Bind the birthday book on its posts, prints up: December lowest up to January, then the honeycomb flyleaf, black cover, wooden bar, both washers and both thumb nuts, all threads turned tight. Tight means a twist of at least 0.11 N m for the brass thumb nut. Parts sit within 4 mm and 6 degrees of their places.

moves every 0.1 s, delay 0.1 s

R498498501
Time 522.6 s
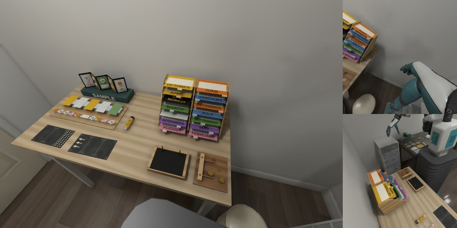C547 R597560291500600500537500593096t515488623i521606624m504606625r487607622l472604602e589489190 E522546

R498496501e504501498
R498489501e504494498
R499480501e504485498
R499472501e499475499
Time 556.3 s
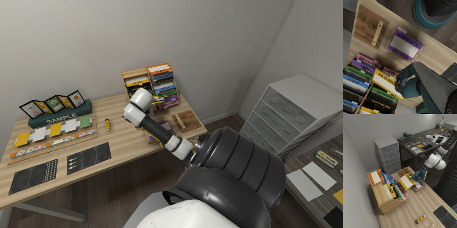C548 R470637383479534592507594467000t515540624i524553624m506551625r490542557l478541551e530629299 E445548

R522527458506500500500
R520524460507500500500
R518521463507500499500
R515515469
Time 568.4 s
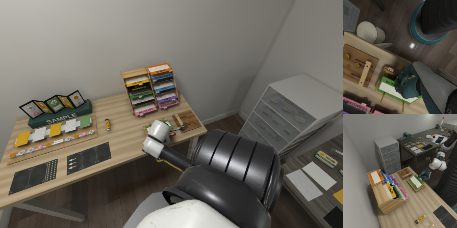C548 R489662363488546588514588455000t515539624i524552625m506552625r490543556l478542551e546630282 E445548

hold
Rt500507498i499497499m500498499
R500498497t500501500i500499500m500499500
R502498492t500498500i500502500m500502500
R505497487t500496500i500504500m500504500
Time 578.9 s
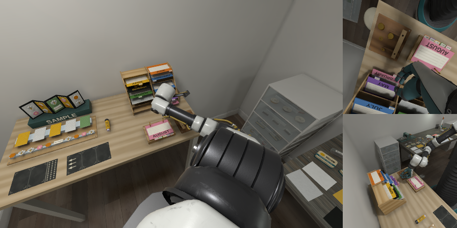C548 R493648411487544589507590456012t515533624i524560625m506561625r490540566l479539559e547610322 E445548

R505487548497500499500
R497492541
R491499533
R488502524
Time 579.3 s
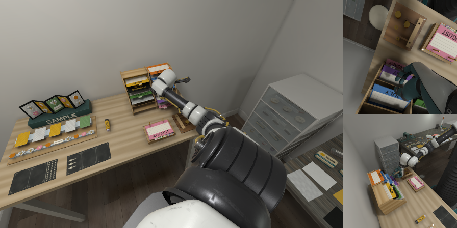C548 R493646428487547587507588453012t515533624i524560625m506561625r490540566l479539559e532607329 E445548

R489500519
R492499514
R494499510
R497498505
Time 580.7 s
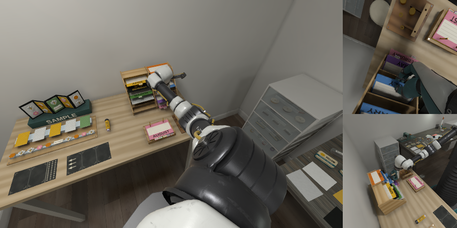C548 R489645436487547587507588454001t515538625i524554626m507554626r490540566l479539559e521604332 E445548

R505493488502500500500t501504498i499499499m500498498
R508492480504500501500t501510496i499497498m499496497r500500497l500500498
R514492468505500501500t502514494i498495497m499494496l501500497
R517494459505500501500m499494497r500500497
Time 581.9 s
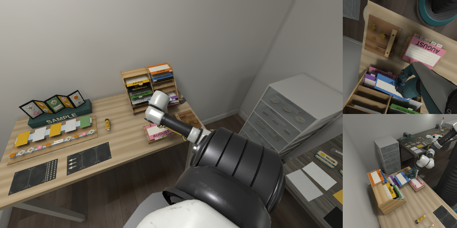C548 R486645392488534593504594466000t515540623i523553625m506553624r490541558l479540553e547620308 E445548

R496505444504496499500
R497509446506497499500i499495498r499501499l500501499
R498512451507499499500
R500513456507500498500
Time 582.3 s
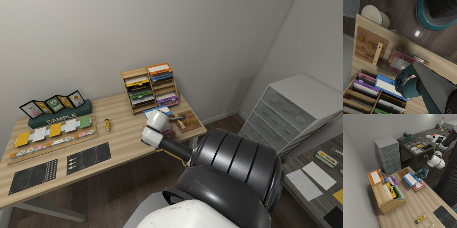C548 R484648371484527595506596473000t515540624i523552625m506553624r490542556l478542551e545630285 E445548

R503510466
R505507476
R504503488501500500500
hold
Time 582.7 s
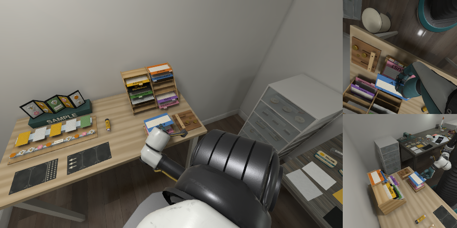C548 R486651361485524596507597477000t515540624i523552625m506553624r490542556l478542551e544632271 E445548

hold
hold
hold
hold
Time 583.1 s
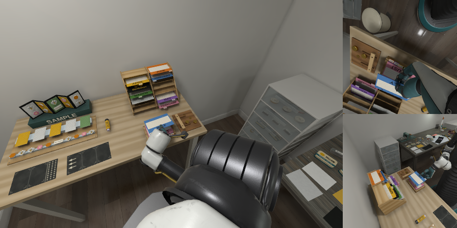C548 R486651361485524596507597477000t515540624i523552625m506553624r490542556l478542551e544632270 E445548

hold
R498499500
R497500500
hold
hold
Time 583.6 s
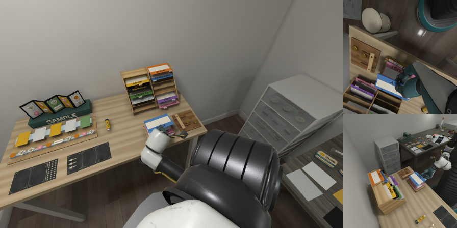C548 R485652361485524596507597477000t515540624i523552625m506553624r490542556l478542551e543632270 E445548

hold
R499501501499501500500
R498503502499502500500
R498505502499502500500
R498506501499502500500
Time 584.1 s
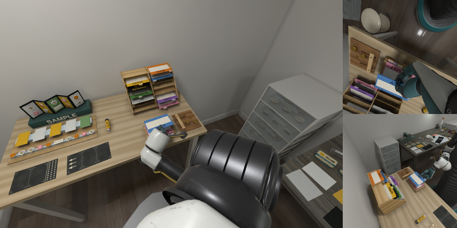C548 R485653362487525596506597476000t515540624i523552625m506553624r490542556l478542551e542632271 E445548

R498505500
R499505500
R499505499
R499506499499500499500
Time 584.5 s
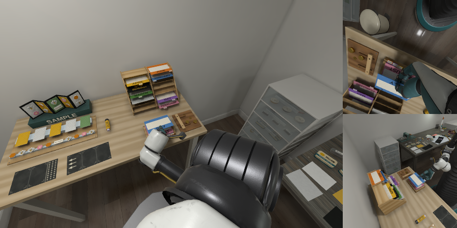C548 R485656362488525596506597475000t515540624i523552625m506553624r490542556l478542551e542632271 E445548

R498506500495500498500
R498506501491500496500
R498506503486500494500
R498506503484500494500
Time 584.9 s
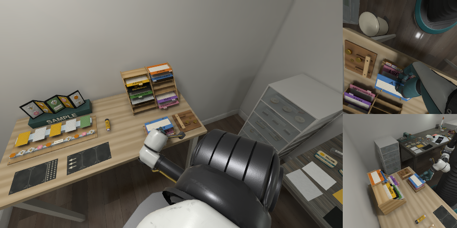C548 R485659362489533594510594468000t515540624i523552625m506553624r490542556l478542551e540633275 E445548

R498503502488500496500
R499501500
R499499498499500499500
hold
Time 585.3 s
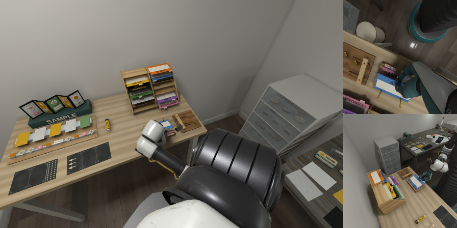C548 R485661363491546588514588455000t515540624i523553625m506553624r490542556l478542551e538632280 E445548

hold
hold
R500498499t500506498i499497499m500498499
R501498497t500499500i500499500m500499500
R502498493t500498500i500502500m500502500
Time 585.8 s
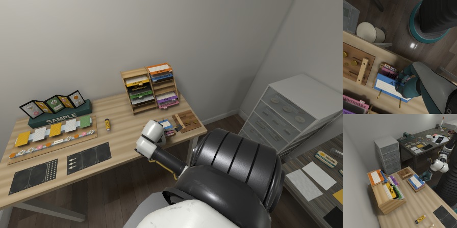C548 R485661363491546588514588455000t514540624i523553625m506553625r490542556l478542551e538632280 E445548

R504496487t500496500i500504500m500504500
R506490482t500496500i500505500m500505500
R506482483t500497500
R501472496i500503500m500502500
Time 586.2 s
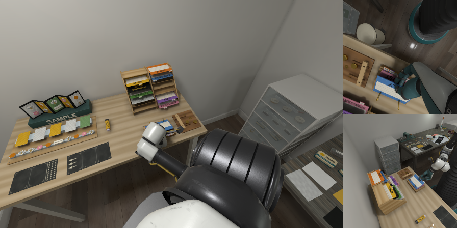C548 R487659358491546588514588455007t514535624i523557625m506558625r490542556l478542551e540633275 E445548

R495465515i500502500m500502500r500499504l500499501
R494468535501500503500t501499500i500502500l501498505
R498476547501500505500r500499507l500498504
R503482554501499506500r500499505l501498504
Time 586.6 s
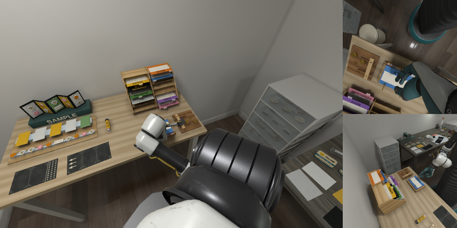C548 R487647365490545589512589456010t515534624i524560625m506560625r490541560l478540554e545628294 E445548

R504483557500499506500r500499505l501499505
R503482556m500501500r500500502l501500504
R501481556r500500502
R498480556
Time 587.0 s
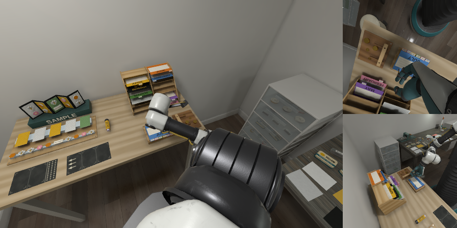C548 R487641387487544589507590456011t515534624i524560625m506560625r490540565l479539559e552611316 E445548

R498480556
R498480556
R500479555501500500500
R501477554
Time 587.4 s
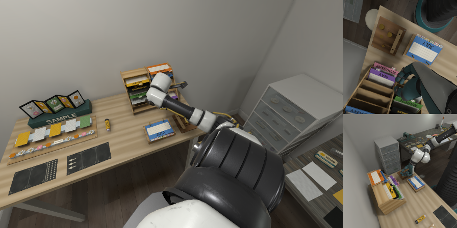C548 R488633410487544589507590456012t515534624i524560625m506561625r490540566l479539559e543606327 E445548

R503474553502500500500
R503475551503500500500
R501478549503500500500
R496488541500500500500
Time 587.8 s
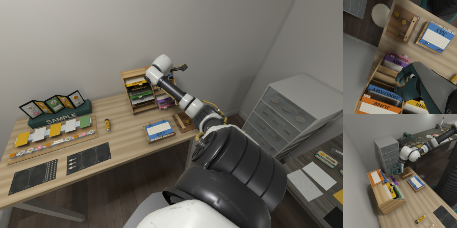C548 R489624431486542590506591458012t515534624i524560625m506561625r490540566l479539559e528601335 E445548

R491496533496500499500
R488501526495500499500
R488501521497499499500
R490500516
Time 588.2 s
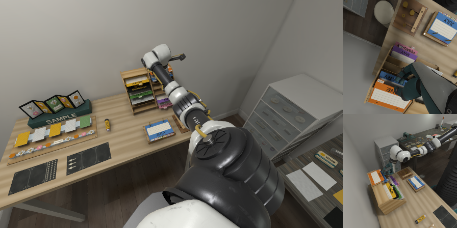C548 R486623445487547588506589454012t515534624i524560625m506561625r490540566l479539559e509590340 E445548

R492499512
R495498507
hold
hold
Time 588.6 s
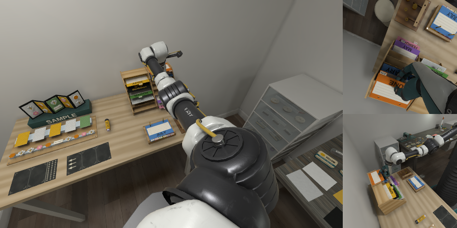C548 R483623450486547587507588454012t515534624i524560625m506561625r490540566l479539559e501582342 E445548

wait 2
Ri500499500
R500497497t500504500i500496500m500496500
hold
R501495496i500495500m500496500
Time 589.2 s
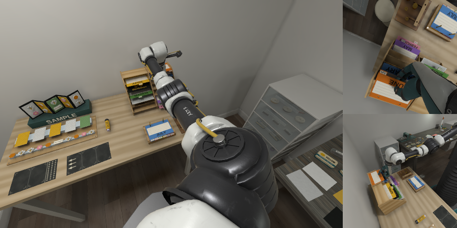C548 R483624450486547587507588454008t515535624i524558625m506559625r490540566l479539559e501582342 E445548

Rt500503500i500495500m500496500
R502494495t500503500i500495500m500496500
R503494492t500503500i500495500m500496500
R506493486502501500500t500499500i500499500
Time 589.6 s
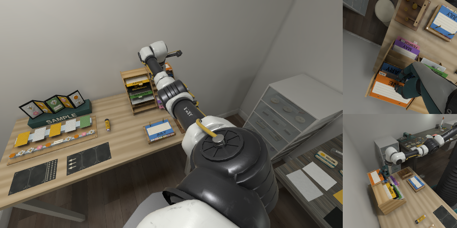C548 R483622450486547587507588454001t515538624i524553626m506554625r490540566l479539559e503584342 E445548

R509492480504500500500t500505498i499497498m500499499r500500499
R511493473505500501500t501512496i498495498m500497498r500500497l500500498
R514494467504500501500t502516494i498494497m500496497l501500497
R515497462503500501500t502513495m500495497r500500497
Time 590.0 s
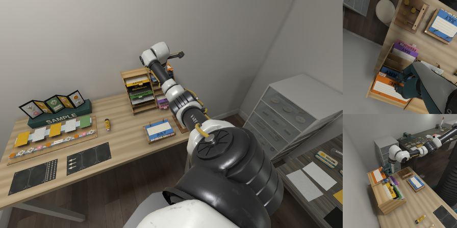C548 R487620442487542590506591458000t515540624i523552626m506553625r490540564l479539558e520597337 E445548

R510500458504501500500i499493497m499494497r500500497l501501497
R502505454504502500500
R489513452504504501500r500500497l500500498
R478520454504505501500t501513496m500495498r500501497l500500498
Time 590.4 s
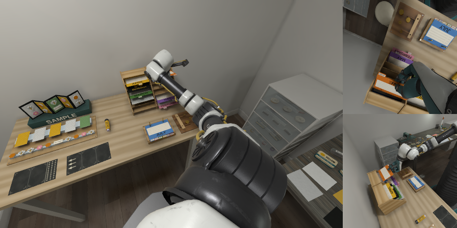C548 R489621426488538592505593463000t515540623i524552625m506553624r490540561l479540555e537603331 E445548

R477525454
R486525450502501500500r500501497l500501498
R496523446501498500500
R502523443501497500500
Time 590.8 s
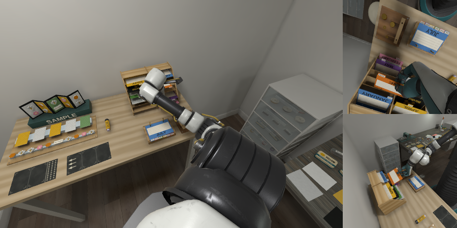C548 R483631407491534594503594466000t515540624i524552625m506553625r490541558l479540552e540615319 E445548

R504522443501496500500t502513495m499494497r500501499l500501499
R503522444501496500500
R501523445502497500500
R499524447504498499500
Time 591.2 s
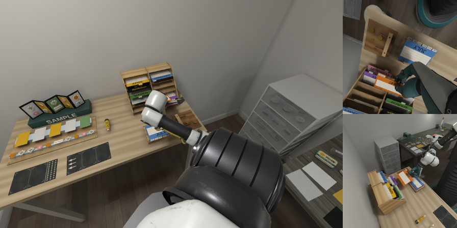C548 R484640385486533593505594467000t515540624i524552625m506553625r490542557l478542551e547623302 E445548

R499524450507499499500r500501499
R499521455508500498500
R502517462506500498500
R505510471
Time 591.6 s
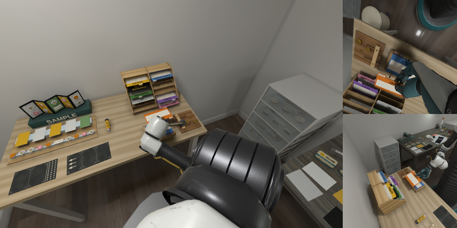C548 R484649367486525596507597476000t515540624i524552625m506553625r490543556l478542551e542632275 E445548

R505505483
R503501493
hold
hold
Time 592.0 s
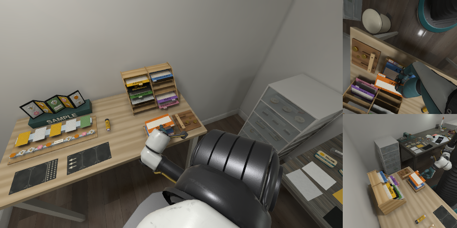C548 R486651361486524596507597477000t515540624i524552625m506553625r490543556l478542551e544632270 E445548

hold
R497501501501500501500
R496504502501499503500
R497506502501499503500
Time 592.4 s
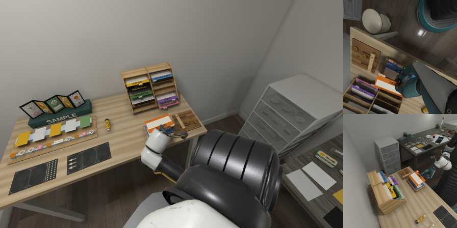C548 R486652361485523596507597478000t515540624i524552625m506553625r490543556l478542551e544632270 E445548

R497505502501499503500
R498505501
R498505500
R498505499
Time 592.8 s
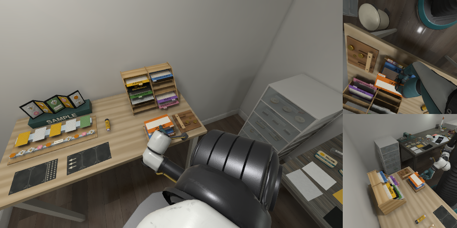C548 R485655362484522596503598479000t515540624i524552625m506553625r490543556l478542551e545632270 E445548

R498505499
R499505500
R499505500499500500500
R499505500495500499500
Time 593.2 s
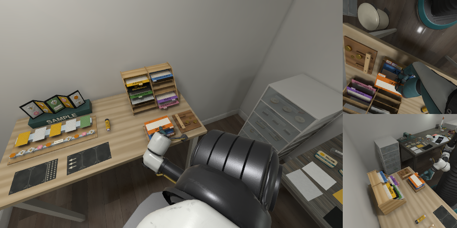C548 R485657362484522596503598478000t515540624i524552625m506553625r490543556l478542551e545632269 E445548

R498505501490500497500
R498504502486500495500
R498503503484500494500
R498501502489500496500
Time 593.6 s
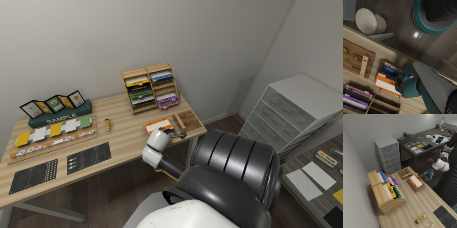C548 R485660362485536592507593465000t515540624i524552625m506553625r490543556l478542551e543632277 E445548

hold
hold
hold
hold
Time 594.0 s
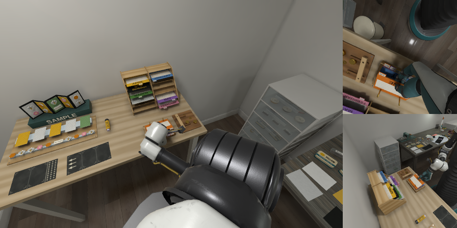C548 R485660362486542589510591459000t515540624i524552625m506553625r490543556l478542551e543632279 E445548

R499498499t502510496i498495498m500496498
R500498497t501503499i499498499m500499499
R502498493t500499500i500501500m500501500
R503497489t500497500i501503500m500503500
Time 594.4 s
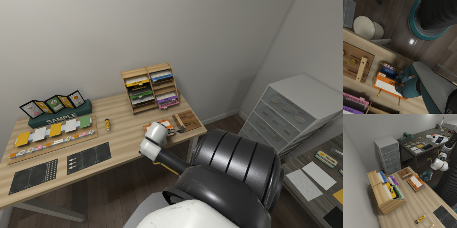C548 R485660361486542590510591459000t515538624i524553625m506554625r490543556l478542551e543631278 E445548

R506491483t500495500i501505500m500505500
R506484482t500494500i500508500m500506500r500498504l501498502
R501473494t500496500i499506500r500499504l501497503
R495467511i499503500r500498507l500498505
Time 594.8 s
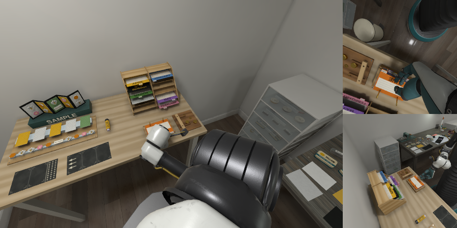C548 R487655357486542589510591459012t515533624i524560625m506560625r490541559l479540553e545631276 E445548

R494474531499501500500
R497488545498502501500r500499505l500500503
R501496554r500500502
R505498556498501502500r500500502l501500502
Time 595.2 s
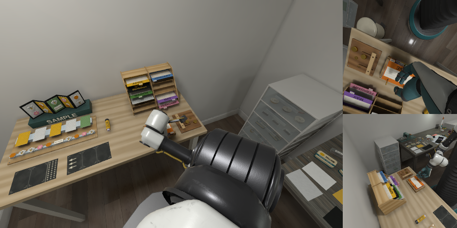C548 R486648372487544589508590457013t515533624i524560625m506561625r490540565l478539557e548625297 E445548

R509498556
R513498556498500501500l500500502
R516500554497500500500
R517501554l500500501
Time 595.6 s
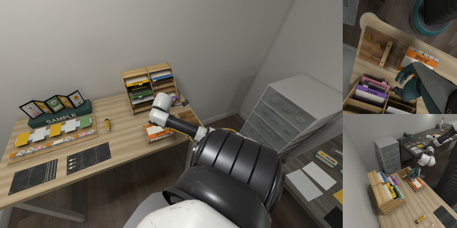C548 R491649394487546588507589454013t515533624i524560625m506561625r490540566l479539559e553612316 E445548

R517504553498500500500
R516506549498500500500
R509512538
R501518526
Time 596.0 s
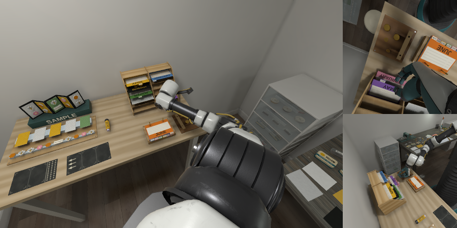C548 R497653415487549586506587452013t515533624i524560625m506561625r490540566l479539559e548607323 E445548

R495523517501499499500
R493522514
R492515513
R492507514501500500500
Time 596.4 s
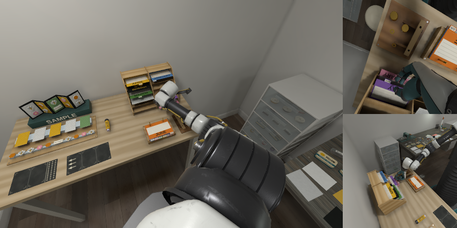C548 R495660421487548587507588452013t515533624i524560625m506561625r490540566l479539559e536612323 E445548

R493501513
R494499511
R496498506
hold
